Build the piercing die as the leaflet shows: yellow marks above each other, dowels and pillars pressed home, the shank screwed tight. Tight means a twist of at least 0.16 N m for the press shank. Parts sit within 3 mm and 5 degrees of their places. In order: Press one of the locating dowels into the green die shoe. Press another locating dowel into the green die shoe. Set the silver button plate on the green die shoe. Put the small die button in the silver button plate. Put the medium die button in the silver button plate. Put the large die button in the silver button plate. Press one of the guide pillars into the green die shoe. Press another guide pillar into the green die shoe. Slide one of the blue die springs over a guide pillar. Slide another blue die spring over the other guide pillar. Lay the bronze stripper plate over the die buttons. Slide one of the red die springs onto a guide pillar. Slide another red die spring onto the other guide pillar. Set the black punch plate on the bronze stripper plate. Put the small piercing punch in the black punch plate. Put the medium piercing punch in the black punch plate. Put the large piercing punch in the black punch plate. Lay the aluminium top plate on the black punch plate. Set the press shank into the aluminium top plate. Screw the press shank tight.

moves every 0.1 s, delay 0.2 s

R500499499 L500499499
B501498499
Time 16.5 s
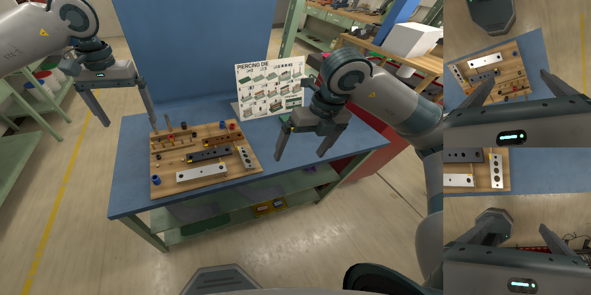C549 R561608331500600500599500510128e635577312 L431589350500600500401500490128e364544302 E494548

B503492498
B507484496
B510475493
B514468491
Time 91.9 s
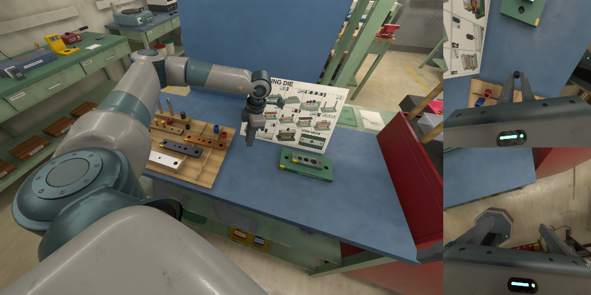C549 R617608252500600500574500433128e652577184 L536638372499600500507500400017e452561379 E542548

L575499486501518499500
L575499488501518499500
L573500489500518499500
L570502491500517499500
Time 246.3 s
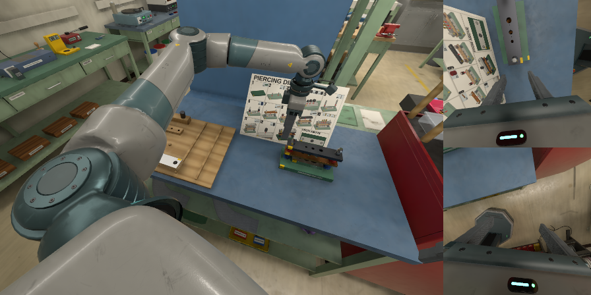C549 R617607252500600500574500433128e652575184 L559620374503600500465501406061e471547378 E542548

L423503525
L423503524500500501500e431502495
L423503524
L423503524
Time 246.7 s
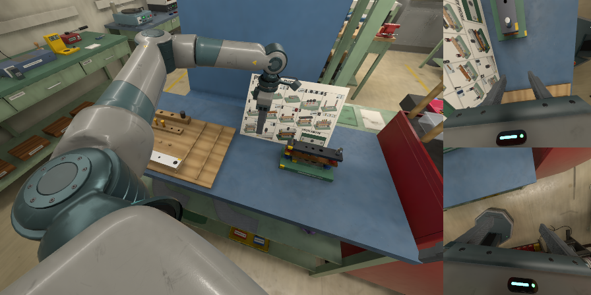C549 R617607252500600500574500433128e652575184 L536622383503600499465500406061e448548379 E542548

L424503525
L424503525500500501500
L424503525
L424503524e444503478
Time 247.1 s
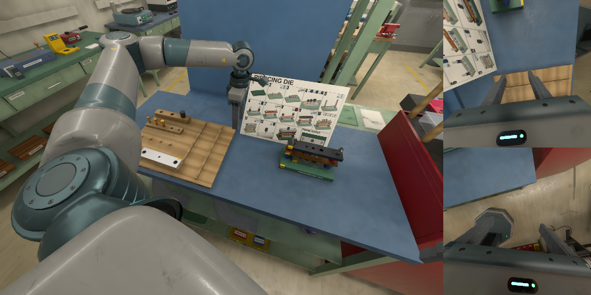C549 R617606252500600500574500433128e652575184 L512622391503600499465500406061e427549374 E542548

L424502524
L424502524500500501500
L424503524
L424503524
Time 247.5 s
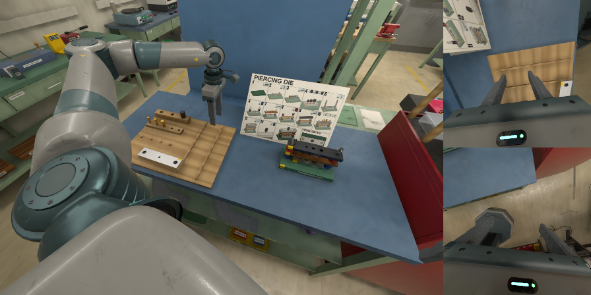C549 R617607252500600500574500433128e652575184 L489624399502600499465500406061e409551367 E542548

L424503524
L424502524501500501500
L423502524
L424502524
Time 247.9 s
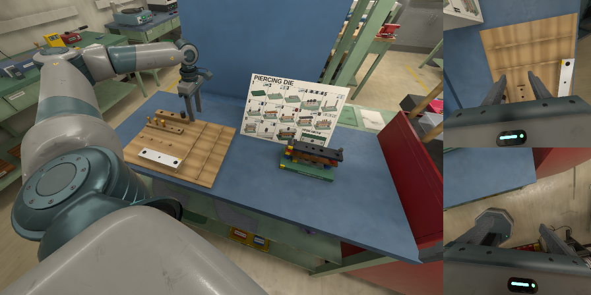C549 R617607252500600500574500433128e652575184 L466625407502600499465500406061e395554358 E542548

L424502525
L424503524
L424503524
L424503524501499502500
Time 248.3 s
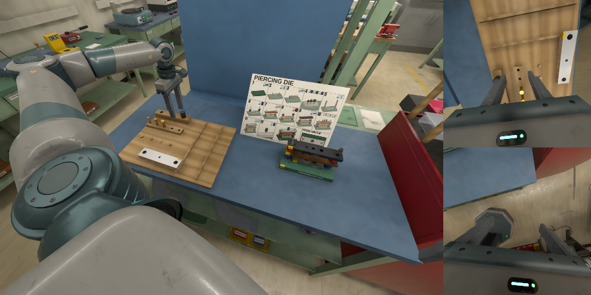C549 R617607252500600500574500433128e652575184 L443626415502600499465500406061e386555351 E542548

L427504523
L430507522
L438513519
L447519516
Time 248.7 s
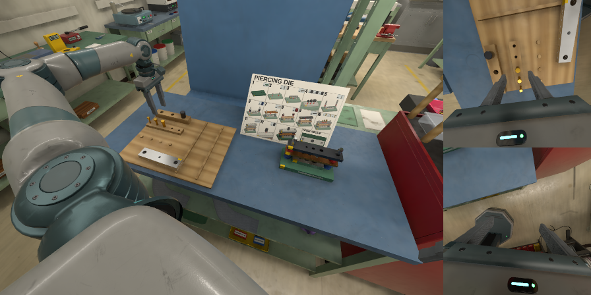C549 R617607252500600500574500433128e653575184 L420628423501600499466500406061e382555347 E542548

L460525512
L472529508
L484526505
L491520502
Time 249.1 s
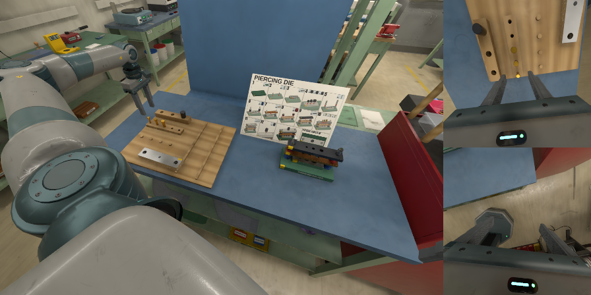C549 R617607252500600500574500433128e653575184 L406635428501600499466500406061e382556347 E542548

L497512500
hold
hold
L500499499
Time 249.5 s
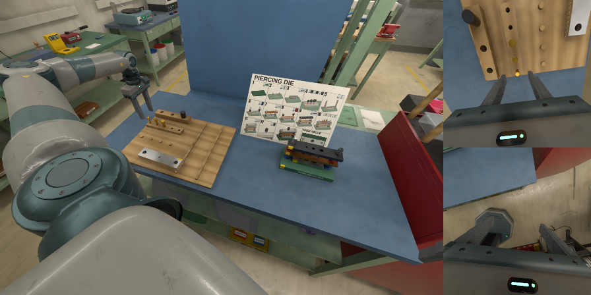C549 R617607252500600500574500433128e653575184 L404641428500600500466500406061e383556347 E542548

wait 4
L502498498
hold
L502498498
L501498498
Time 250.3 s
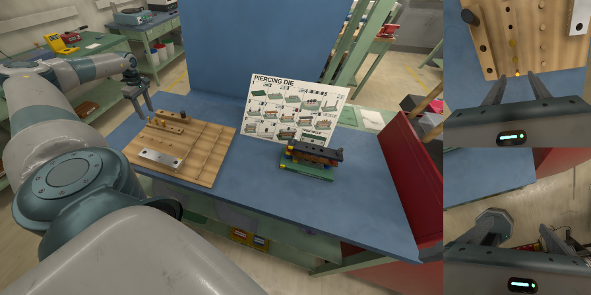C549 R617607252500600500574500433128e653575184 L404641428500600500466500406061e383556347 E542548

hold
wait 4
L500502498
L499506498
L499513498
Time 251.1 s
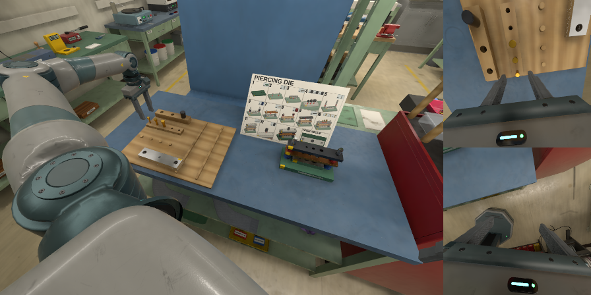C549 R617607252500600500574500433128e653575184 L404641428500600500466500406061e383556347 E542548

L499516498
L500516498
L500512498
hold
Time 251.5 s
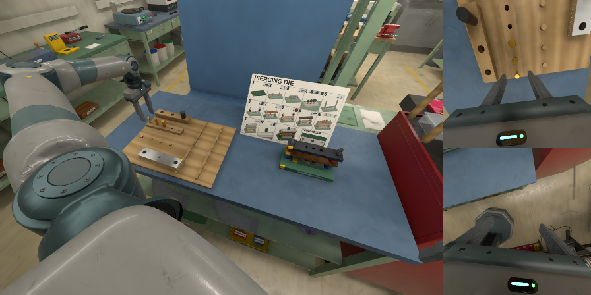C549 R617607252500600500574500433128e653575184 L404646428500600500466500406061e383557348 E542548

hold
hold
hold
L500499499500500500460
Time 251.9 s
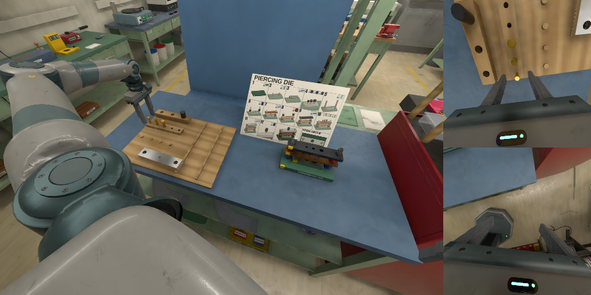C549 R617607252500600500574500433128e653575184 L404648428500600500466500406061e383557348 E542548

L500499499500500500460
L500498499500500500460
L500498499500500500469
hold
hold
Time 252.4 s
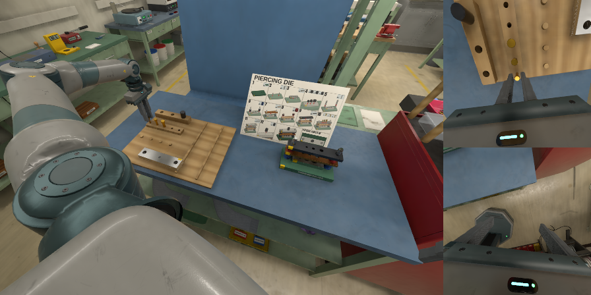C549 R617607252500600500574500433128e652575184 L404648428500600500466500406013e384557348 E542548

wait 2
L500492498
L500483498
L502469498
L505459497
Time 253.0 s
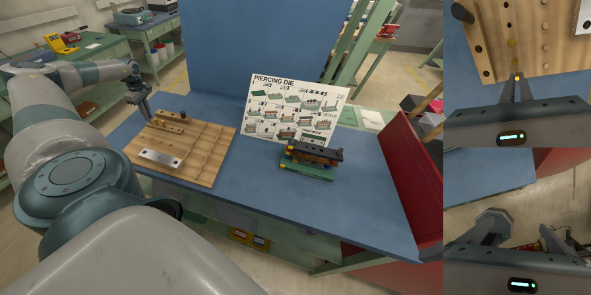C549 R617607252500600500574500433128e653575184 L404647428500600500466500406013e383557348 E542548

L515455494
L526456490
L542462485
L555469480
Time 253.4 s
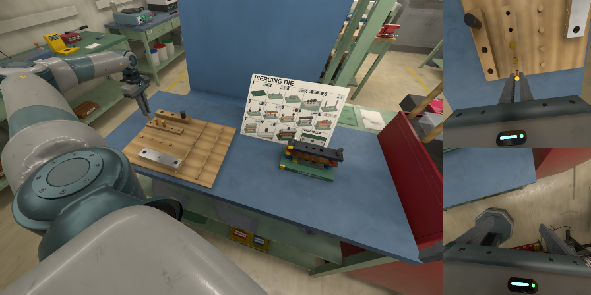C549 R617607252500600500574500433128e653575184 L406636427500600500466500406013e381555346 E542548

L565477477
L570483475
L573487473
L574489473
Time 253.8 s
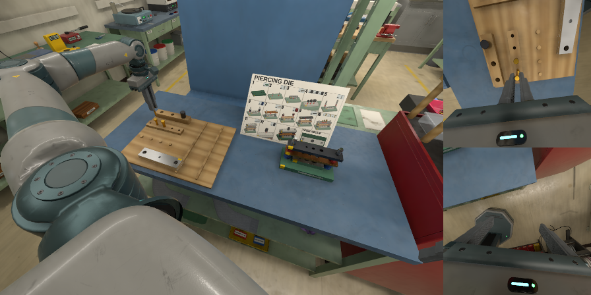C549 R617607252500600500574500433128e653575184 L423626422500600500466500406013e382555347 E542548

L574490473
L574490473
L575489473
Re500500501 L575489473e533497527
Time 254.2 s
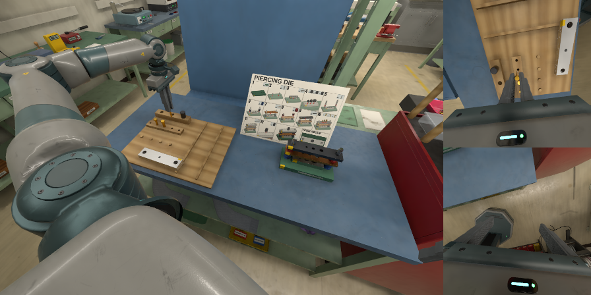C549 R617607252500600500574500433128e652575184 L445623414500600500466500406013e388555352 E542548

L574489473e537495528
L574489473
L574489473
L574490473
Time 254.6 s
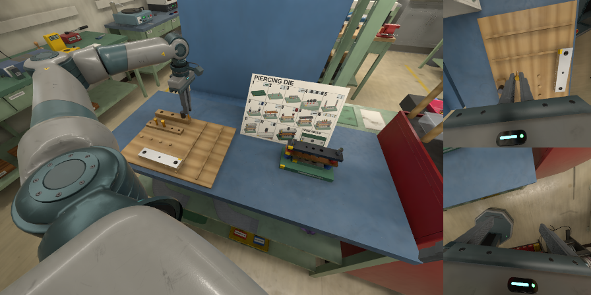C549 R617607252500600500574500433128e652575184 L468620406500600500466500406013e398554361 E542548

L574490473
L574490473e556495527
L574490473e558493525
L574489473
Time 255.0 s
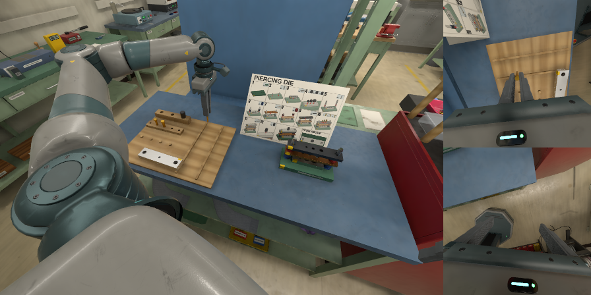C549 R617607252500600500574500433128e652575184 L491618398500600500466500406013e413553369 E542548

L574489473
L574489473
L574490474
L574490473
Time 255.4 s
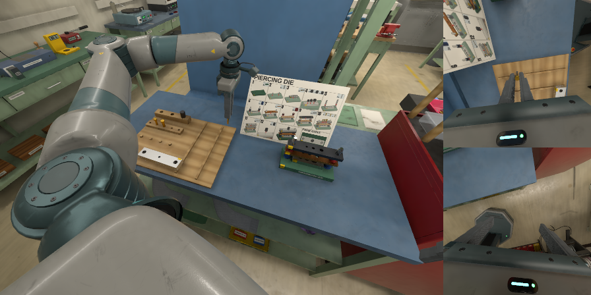C549 R617606252500600500574500433128e652575184 L514614390500600500466500406013e432550376 E542548

L574490473
L574490473e574491504
L574490473
L574490474
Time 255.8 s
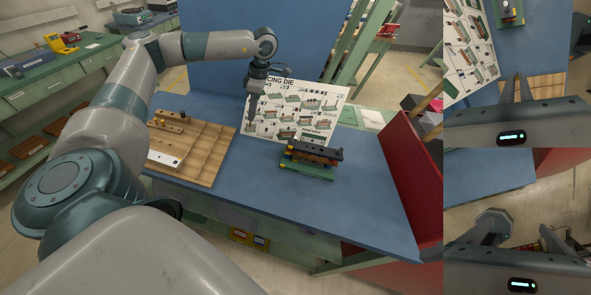C549 R617606252500600500574500433128e652575184 L536611382499600500466500406013e454549379 E542548

L573490474
L573491474
L571495475
L567500476
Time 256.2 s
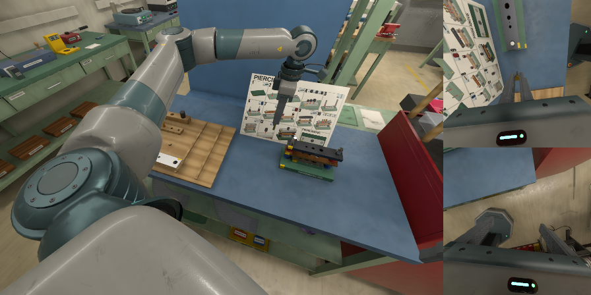C549 R617607252500600500574500433128e652575184 L559609374499600499466499406013e477546377 E542548

L558508479
L549515482
L536524486
L524529490
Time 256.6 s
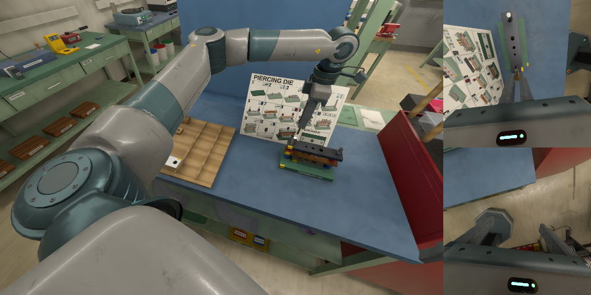C549 R617607252500600500574500433128e652575184 L580610367499600500466499406013e496547372 E542548

L513528495
L506521498
L501513499
hold
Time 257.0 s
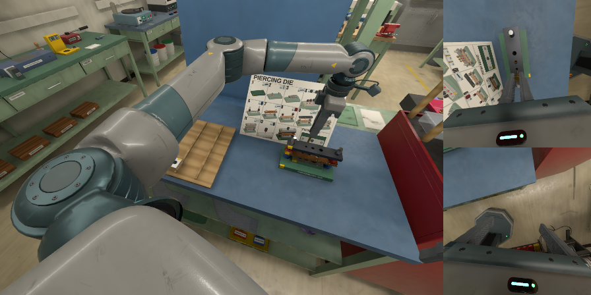C549 R617607252500600500574500433128e652575184 L588619364500600500466500406013e503552369 E542548

hold
hold
hold
hold
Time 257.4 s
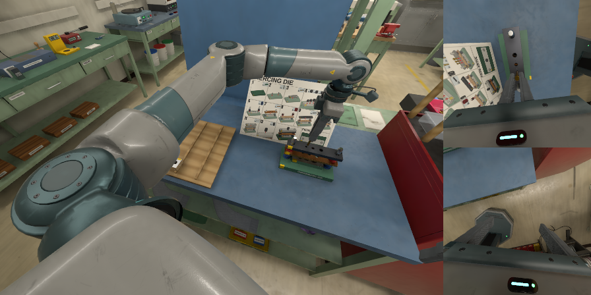C549 R617607252500600500574500433128e652575184 L588620364500600500466500406013e503553370 E542548

hold
L497499501
hold
hold
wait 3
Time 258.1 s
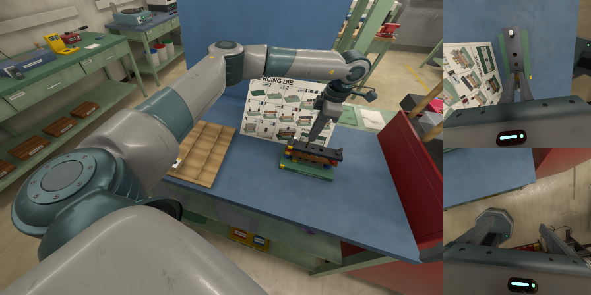C549 R617607252500600500574500433128e652575184 L588621365500600500466500406013e502553370 E542548

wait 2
L498503499
L498506499
L498509499
L499508500
L499506500
hold
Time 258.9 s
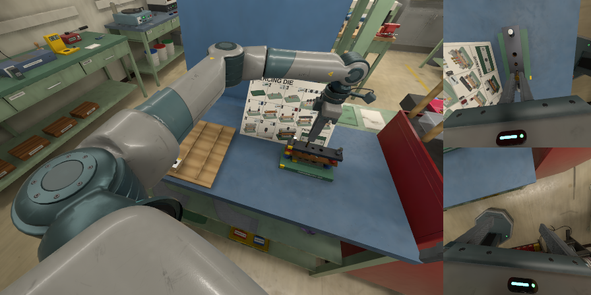C549 R617607252500600500574500433128e652575184 L588622364500600500466500406013e502554370 E542548

hold
hold
hold
L498504499
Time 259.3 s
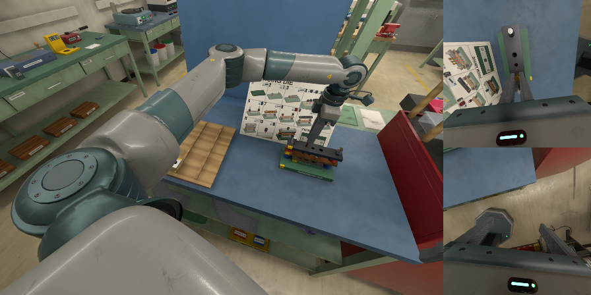C549 R617607252500600500574500433128e652575184 L588624364500600500466500406013e502554370 E542548

L498510499
L498519499
L499525500
L499523500
L499518500
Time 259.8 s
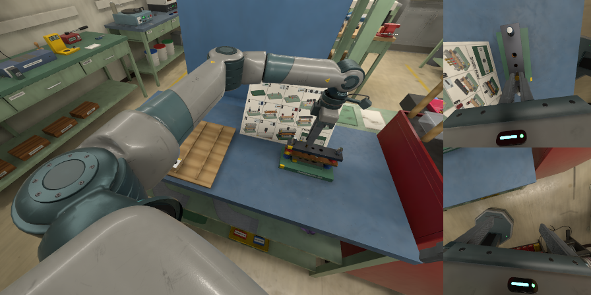C549 R617607252500600500574500433128e652575184 L588628364500600500466500406013e502557370 E542548

L499510500
hold
hold
hold
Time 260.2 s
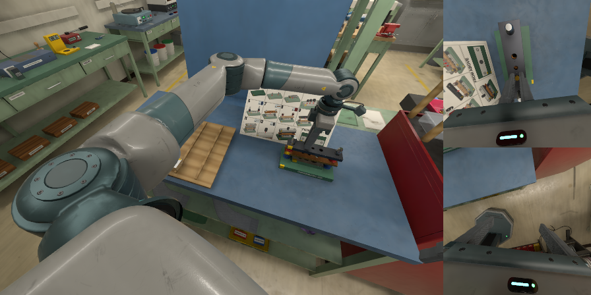C549 R617607252500600500574500433128e652575184 L588633364500600500466500406013e502560369 E542548

L498500500500500500517
hold
hold
hold
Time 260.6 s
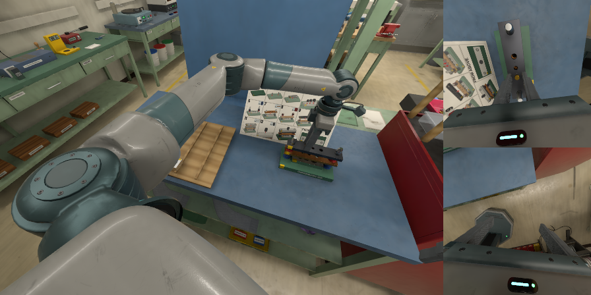C549 R617607252500600500574500433128e652575184 L588633365500600500466500406030e502560370 E542548

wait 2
L498493500
L498486500
L494473501
L487463503
L474462508
L460468513e463482514
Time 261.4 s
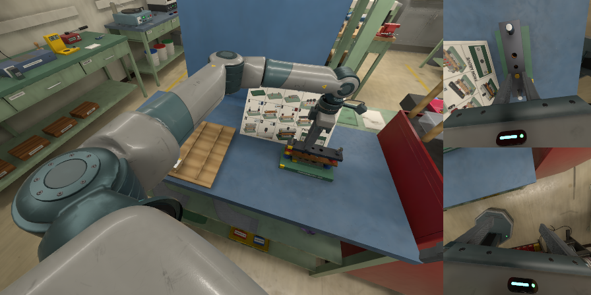C549 R617607252500600500574500433128e652575184 L587629365500600500466500406030e501556370 E542548

Re500501501 L446479517e450487517
L436490521
L429499522
L427502524
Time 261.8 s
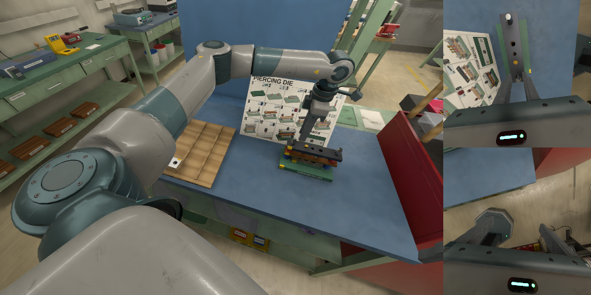C549 R617607252500600500574500433128e651576184 L575621369500600500466501406030e487553375 E542548

L427504524
L427505523
L427505523
L427505523
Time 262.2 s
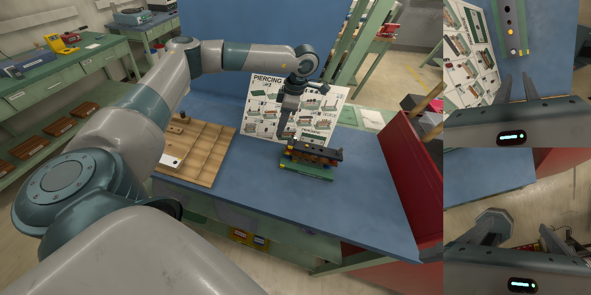C549 R617607252500600500574500433128e652575184 L554621376501600500466500406030e465553379 E542548

L426505523e433501495
L426505523
L427505523
L427505523
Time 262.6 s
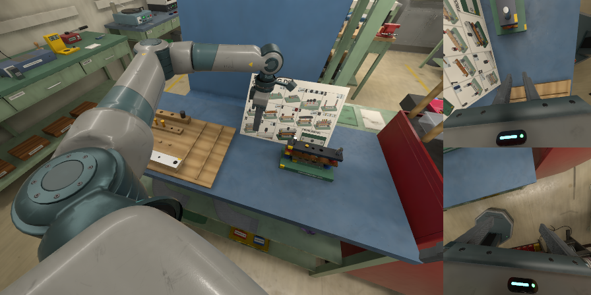C549 R617607252500600500574500433128e652575184 L532623384500600500466500406030e443554378 E542548

L427506523
L427506523
L427505523
L427505523
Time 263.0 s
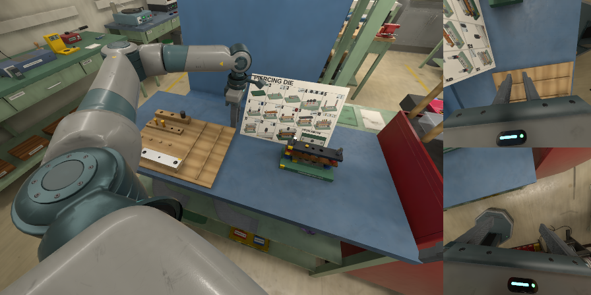C549 R617607252500600500574500433128e652575184 L510625392501600500466500406030e423555373 E542548

L427505523
L427505523
L427505523
L427505524
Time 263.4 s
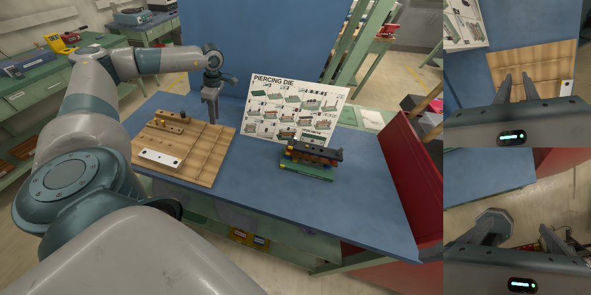C549 R617607252500600500574500433128e652575184 L487627399501600500466500406030e406556366 E542548

L428505523
L428505523
L428504523
L427504523
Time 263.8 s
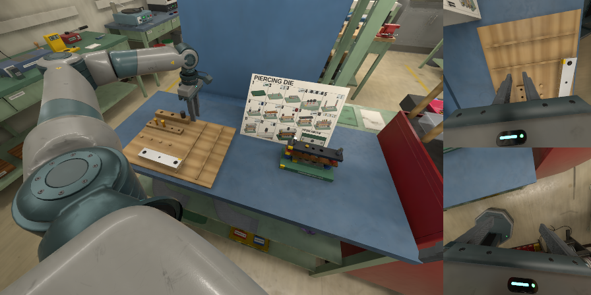C549 R617607252500600500574500433128e652575184 L465629407500600499466500406030e394556357 E542548

L427505523
L428505523
L430505522
L433505521
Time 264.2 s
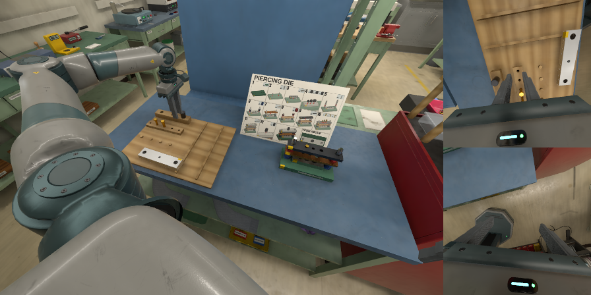C549 R617607252500600500574500433128e652575184 L443630415500600499466500406030e386555351 E542548

L441508518
L450511515
L462517511
L473520508
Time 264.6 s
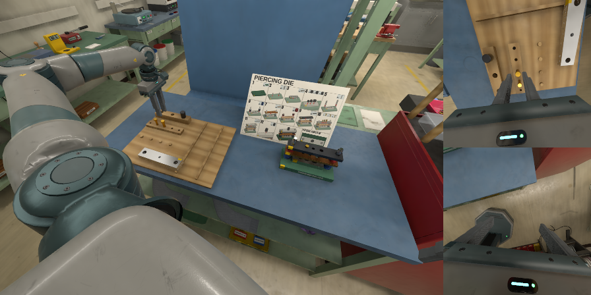C549 R617607252500600500574500433128e653575184 L423633422501600499466499406030e382555347 E542548

L483520504
L491516502
L496509500
L499504499
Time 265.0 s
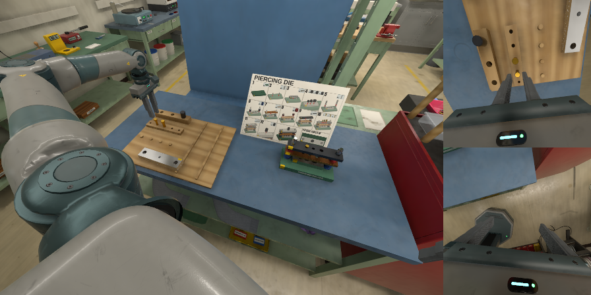C549 R617607252500600500574500433128e653575184 L415639424500600499466499406030e382555347 E542548

hold
hold
hold
hold
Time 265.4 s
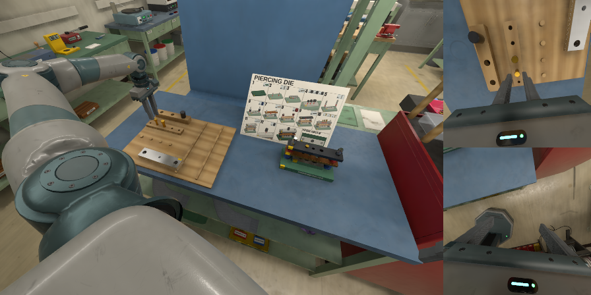C549 R617607252500600500574500433128e653575184 L414641425500600500466500406030e382556347 E542548

hold
L502498498
L502498497
hold
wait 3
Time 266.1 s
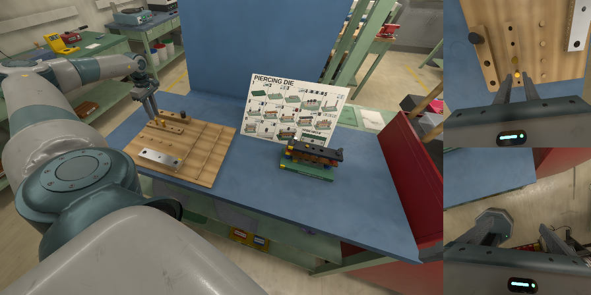C549 R617607252500600500574500433128e653575184 L415641424500600500466500406030e382556347 E542548

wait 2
L500502499
L500506499
L500513499
L500516499
L500515499
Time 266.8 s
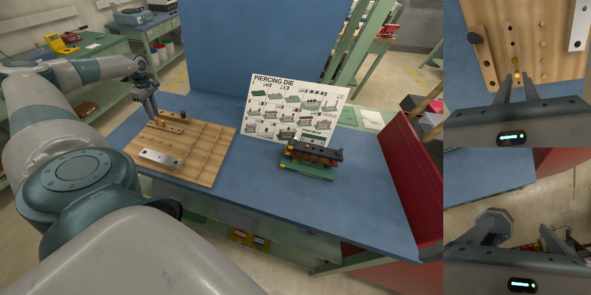C549 R617607252500600500574500433128e653575184 L414643424500600500466500406030e383556348 E542548

L500511498
L500506498
hold
hold
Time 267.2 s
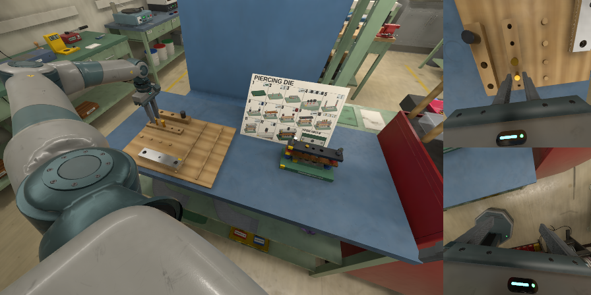C549 R617607252500600500574500433128e653575184 L414647424500600500466500406030e383556348 E542548

hold
L500499499500501500470
hold
hold
